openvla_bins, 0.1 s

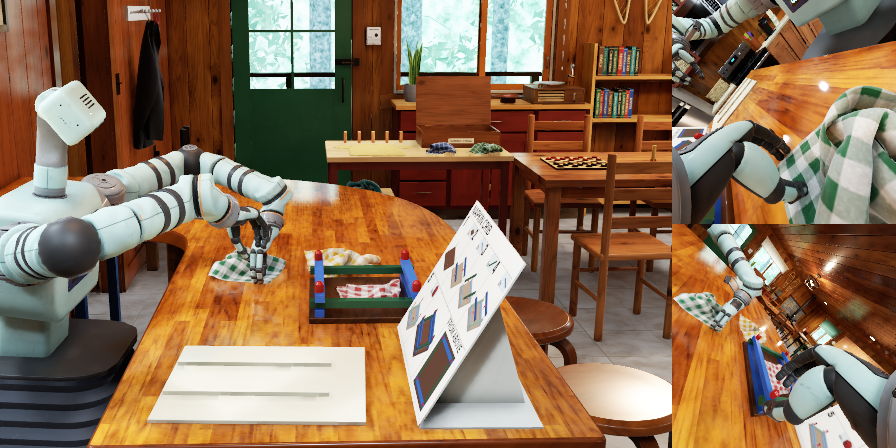R -162 47 1665, 21 84 49, 57 -52 64, 28, tips 13 19 104, 18 60 105, 3 60 105. L -179 122 2027, 0 97 24, 18 -24 95, 40, tips 13 -13 104, 18 -65 106, 3 -65 105. Base. Camera 1626, 0 -97 -24

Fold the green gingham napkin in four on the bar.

128 128 128 128 128 128 89 128 128 128 128 128 128 128 128 128 128 127 128 128 128 128 126 128 128 128 128 127 128 128 128 128 128 128 128
